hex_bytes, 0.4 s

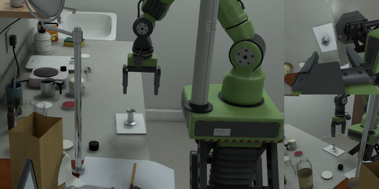R 25 636 1464, 0 100 0, 100 0 4, 94. Camera 774, 2 41 91, 100 -5 0

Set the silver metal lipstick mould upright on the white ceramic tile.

done
